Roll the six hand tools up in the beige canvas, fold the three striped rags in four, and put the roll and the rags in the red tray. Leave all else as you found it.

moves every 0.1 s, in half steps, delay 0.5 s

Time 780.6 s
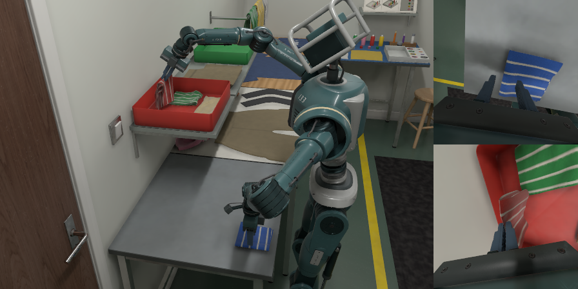C531 R437652645447584512582555481003e538616658 L523761522500600500523500597043e528665459

R523524495498500498500
R525524495498500496500
R525524495
R525526495500500496500
R525524495e511490509
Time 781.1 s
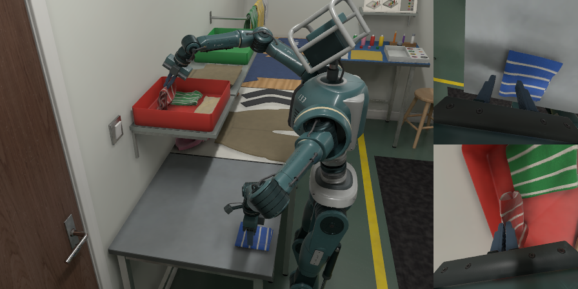C531 R440660644447584513582554481003e539617662 L523761522500600500523500597043e528665459

R525522495498500498500
R527522493498500498500
R527524495498500496500
R525524495
R523524495500500498500
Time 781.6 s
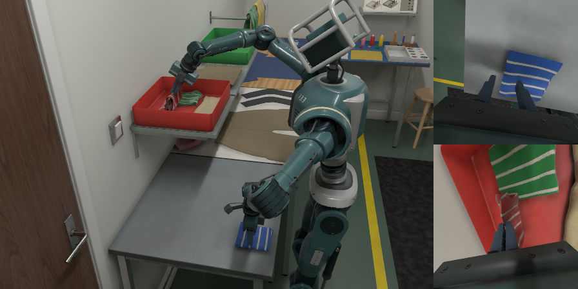C531 R446667643450586512584551481003e542616666 L523761522500600500523500597043e528665459

R525524495500500498500
R523522495
R521518494498500498500
R515514496
R508510499500500498500
